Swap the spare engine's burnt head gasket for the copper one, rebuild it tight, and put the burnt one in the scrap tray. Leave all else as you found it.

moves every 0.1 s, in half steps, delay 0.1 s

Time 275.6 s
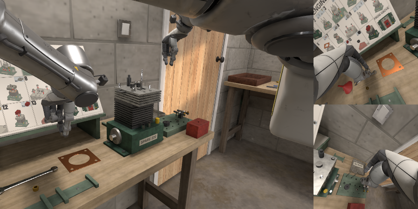C517 R515518475500600499451501587009t516533634i516568636m507547580r489544571e611441478 L435566387500600499574500433002t517462634i518437635m507451568r489454561e445475290

R434512480501534499500e390502472 L496560482t499490497
R434512480500534500500e393504466 L497560489t499494498i501506498e497540508
R436510478501534501500 L500562494t499497499i500503499m500501501e497542517
R436510478501534501500 L501562499t499497499m500501502r500501502e498548516
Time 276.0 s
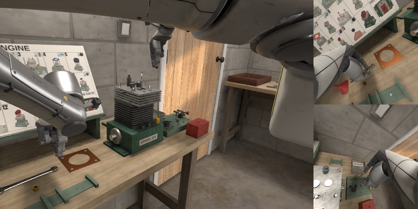C517 R500521471500600499475501597009t516533634i516568636m507547580r489544571e588441472 L433580382501600500572499430002t516462634i518437635m507451568r489454561e445484287

R438512481501534501500 L503562500t499496499m500501503e500550514
R442512483501530501500 L503558500t499496499r500501502e501550516
R457506486500524500500 L503544500t499496499m500500502e501536513
R472504491500516500500 L504528499t499496499r500500501e501526510
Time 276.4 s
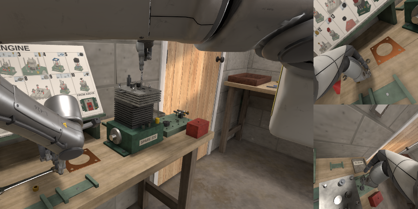C517 R486524467500600500499500600009t516533634i516568636m507547580r489544571e569444464 L433594381501600500572499431002t516463634i517436635m507452571r489455563e445493290

R489500497501508501500 L504516499t499496499e501520507
L503510500t499496499e500512508
L503506500t499496499
Lt499496499
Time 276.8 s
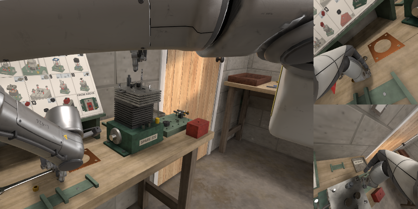C517 R482525465500600500507500600009t516533634i516568636m507547580r489544571e564446460 L433599381501600500572499431002t516463634i517436635m507452572r489455564e445497291

Lt499495499i500505499
Lt499493498i501506498m500500499r500500499
R503500500 Lt499492498i501507498m500500498r500499498
Lt499491497i501508497m500499497r500499498
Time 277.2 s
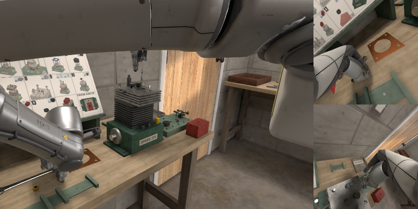C517 R482524465500600500507500600009t516533634i516568636m507547580r489544571e564446460 L433599381501600500572500431002t516463634i517437635m507452571r489455564e445497291

R504500502 Lt499490497i501509497r500499498
R506500503 Lt500490497
Lt499489497
Lt499489497
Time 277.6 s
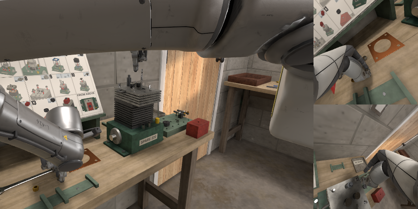C517 R482525466500600500507500600009t516533634i516568636m507547580r489544571e564446461 L433599381501600500572499431002t516462634i517437634m507451569r489454561e445497291

Lt499490497m500500499
Lt499490497
L503498500t499490497
Lt499490497i502509497r500500499
Lt499490497
Lt499490497
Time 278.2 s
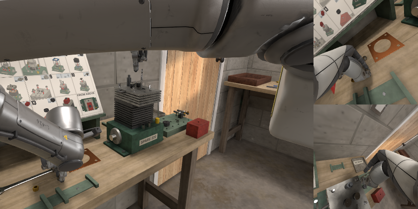C517 R482525466500600500507500600009t516533634i516568636m507547580r489544571e564446461 L434599381501600500572499431002t516462634i517437635m507451568r489454560e445497291

R504502499 Lt499493498i500506498
R504518499 Lt500498500i500501500
R503534500 Lt500501500i500499500
R503542500 L500500500500502500500
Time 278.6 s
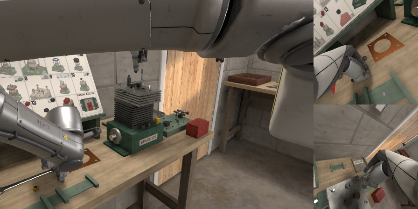C517 R482526466500600500507500600009t516533634i516568636m507547580r489544571e564447461 L434599381501600500572500431002t516462634i517437635m507451568r489454560e445497291

R503542500500500500500 Lt500501500
R503536500 Lt500501500i500499500
R503526500 L501496499501498501500t499504500i499497500
R503522500 L503482500i499496500
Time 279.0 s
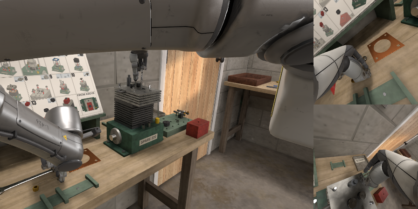C517 R482535466500600500507500600009t516533634i516568636m507547580r489544571e562452462 L433599382501600500571499430004t516463634i518435635m507451568r489454560e445497291

R503518500 L503466500t499504500i499498500m500500502r500501502
L503448500r500501506
R504500499 L506434503i500499500m499501507r500503507
L511416506497504500500m499503507r500502507e497440497
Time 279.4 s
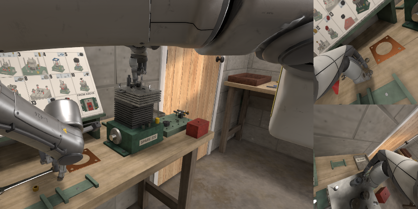C517 R482539466500600500507500600009t516533634i516568636m507547580r489544571e561454462 L433593381500600501572500431010t515468634i516432635m508451569r489455563e445493289

Re495498494 L518400513497506500500m499501507r500501505e496428501
L525394520500510500500m500500506e501426501
L529394525500512500500m500499504r500500502e503430500
L530396523499512499500e506434503
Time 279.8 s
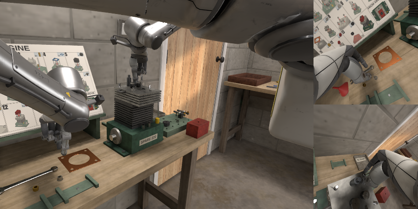C517 R482539466500600500507500600008t516533634i516569636m507547580r489544571e561454462 L436573384500600501569501428010t515468634i517430635m507454578r489457570e445479288

L530394523499512499500e508432506
L532396525500512500500e510434507
L532394525500512500500
L532394525500512500500
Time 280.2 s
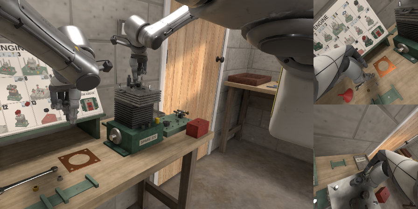C517 R482539466500600500507500600008t516533634i516569636m507547580r489544571e561454462 L442552389500600501563500422011t515469634i517430635m507453580r489457571e447465287

L532396525497512500500
L530400523497512500500
L529408522500510500500e515446510
L521430516500508500500
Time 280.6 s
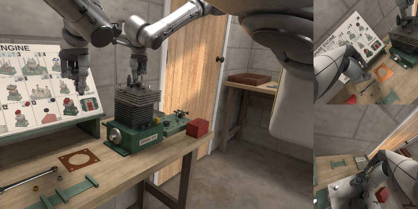C517 R482539466500600500507500600008t516533634i516569636m507547580r489544571e561454462 L448530394500600500555500417011t515469634i517430635m507453580r489457571e450453288

R503500500t500501500 L515454510500506500500
L508478506
hold
hold
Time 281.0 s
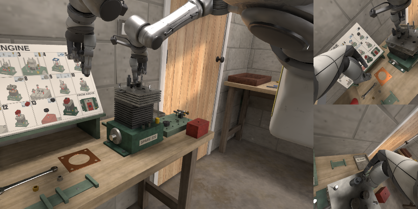C517 R482539466500600500507500600008t516533634i516569636m507547580r489544571e561454462 L451520396500600501552500414011t515469634i517430635m507453580r489457571e452447288

L503498500
Ri500499500
R503500500500498500500t501504500i501495500
R503500500500494500500t501505500i501494500
R503500500500496500500t501505500i500499499
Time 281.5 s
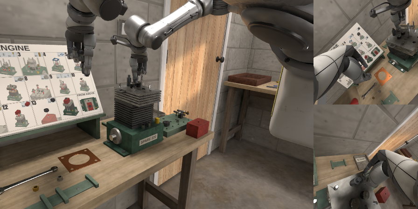C517 R482539466500600500506500600007t516534634i516568636m507547580r489544571e561454462 L451520397500600500552500414011t515469634i517430635m507453580r489457571e452447288

R503500500500502500500t500501500i500495499
Rt500505498i501491498m500500499r500500499
R503500500500496500500t501508497i502490497m500500497r500500497
R503500500500464500500t501509497i502490497m500500496
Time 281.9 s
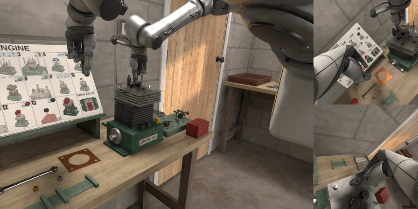C517 R482539466500600500505500600003t516536634i517564636m507547580r489544571e561454462 L451520396500600501552500414011t515469634i517430635m507453580r489457571e452447288

R503500500500426500500t501510497r500500497
R506500500499402501500t501511497i501490497m500500497r500500497e575500550
R506500500499396501500t501511497m500500497r500500497
R506500500499394501500t501511497m500500497r500500497e579508546
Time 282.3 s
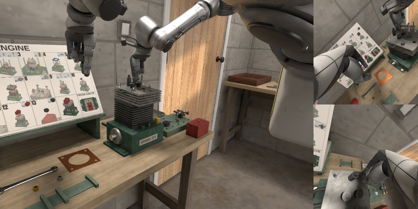C517 R482539466501600500461500592001t516537634i517562635m507547576r489544567e571453468 L451520397500600501552500414011t515469634i517430635m507453580r489457571e452447288

R504500499499394501500t501511497m500500497r500501497
R506500500497394503500t501510497m500500497r500501497e557502526
R506502500496398501500
R504502499497412500500t501509497i502489496m500500497r500501498e498456483
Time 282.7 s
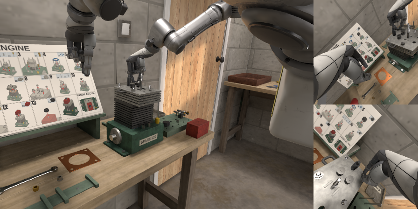C517 R482539466501600501408501540000t517539634i517563635m507547572r489545563e585453476 L451520397500600500552500414011t515469634i517430635m507453580r489457571e452447288

R503500500499432501500
R503500503500448503500e485488490
R503500500500452503500t501509497m500501498r500501499e506550521
R506500500499460501500t500506498i501494498m500501499
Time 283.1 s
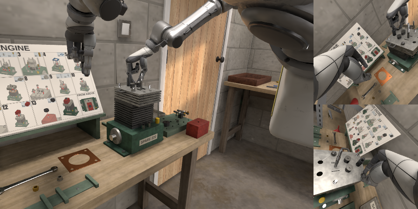C517 R482539466500600501401500487000t517538634i517563635m507547569r489546561e584446473 L451520396500600501552500414011t515469634i517430635m507453580r489457571e452447288

Rt500502500i500499500m500500501r500500501
R503500500499508499500t500499500i500501500r500499501
R503500500500534497500e486466483
R504500499501548499500t500499500i500501500e493476490
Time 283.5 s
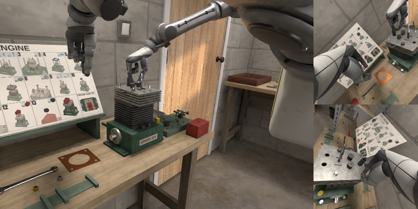C517 R482539466499600500404499473002t516538634i517564635m507548569r489546561e587452476 L451520397500600500552500414011t515469634i517430635m507453580r489457571e452447288

R504502496500552500500t500499500e510518510
R504502496499562501500t499498500i499502500e515554524
R503502500499584501500
R503500503501600501500
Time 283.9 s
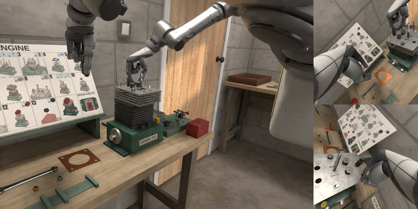C517 R482539465501600500401501511004t516536634i517566635m507548569r489545561e588453477 L451520396500600500552500414011t515469634i517430635m507453580r489457571e452447288

R500500500501606501500e444514481
R499498496501608501500
R499498496501606499500t500499500m500500502r500499502e412500457
R500498497501606499500
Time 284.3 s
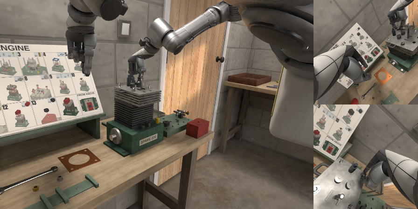C517 R482539466500600499434501576006t516535634i517567635m507548569r489545561e580457475 L451520397500600500552500414011t515469634i517430635m507453580r489457571e452447288

R501498499503606497500m500500502r500500502e407506442
R503498497503586497500t500502501m499500509r500499509
Rt500499500r500499508
Rt500504499i501493498r500499505
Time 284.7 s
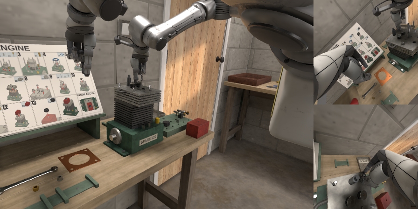C517 R482539466500600499500501600007t516535634i516568636m507547574r489544566e564458465 L451520397500600500552500414011t515469634i517430635m507453580r489457571e452447288

R504500502503504500500t500505498i501491498m500500499r500500498
Rt500505499m500500496r500500497
R503498497500498500500t500506499i501492498r500500497
R503498497500476500500t500507498i501491497m500500497r500500497
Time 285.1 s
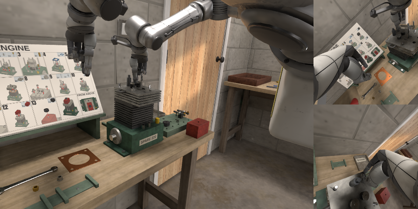C517 R482539466500600500506500600005t516536634i517566636m507547577r489543569e562458464 L451520397500600500552500414011t515469634i517430635m507453580r489457571e452447288

R503500500500438500500t500505499i501493498m500500497r500500497e543498531
R504500502500408500500t500505498i501494498m500500497r500501497
R504498502499396501500t500507498i501493498m500500497e579502549
R504498502499394501500t500508498i501492498m500500497r500501498
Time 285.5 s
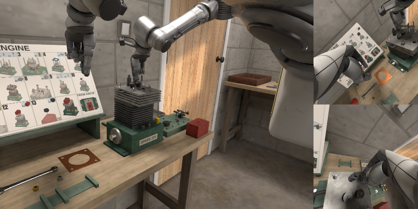C517 R482539466501600501467500594002t516537633i517563635m507548573r489544565e570457470 L451520396500600501552500414011t515469634i517430635m507453580r489457571e452447288

R503498500499394501500t500509498i501491498m500500497r500501498e578506539
R504498499499394501500t500509497m500501497r500501498
R506500500497396503500t500509498r500501498e543488514
R506502500496406501500t501509497i502489496
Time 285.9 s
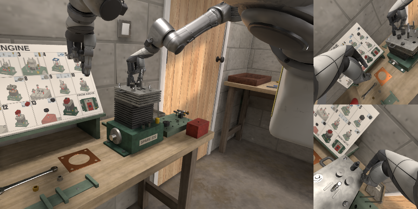C517 R482539466501600501411501545001t517538633i517564635m507548569r489545562e586457477 L451520397500600500552500414011t515469634i517430635m507453580r489457571e452447288

R503502500497422503500t500509497m500500499r500501499e486454480
R501500501499438501500t500508498e483478485
R501500501500444500500t500508498e497538511
R504500499499460501500t500504499i500495499
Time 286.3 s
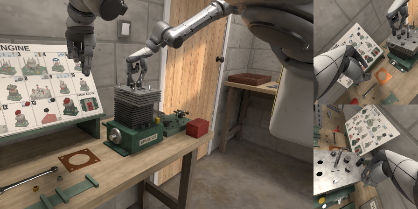C517 R482539466500600500401500487001t517538634i517563635m507549568r489546561e587450475 L451520396500600500552500414011t515469634i517430635m507453580r489457571e452447288

R506498500499486501500t500501499i499501500
R504500502500518500500i500501500
R503500500500544497500t500499500i500501500e496476490
R504500499499558499500i500501500e510514507
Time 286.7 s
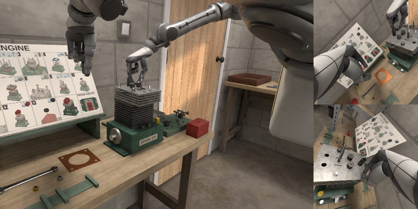C517 R482539466500600500403500476003t517538633i517565635m507549568r489546561e588453477 L451520397500600500552500414011t515469634i517430635m507453580r489457571e452447288

R504502499500566500500t500498500i500501500m500500501e514550520
R504500502501584501500i500501500
R501500501501600501500i499501500
R500500500500606503500
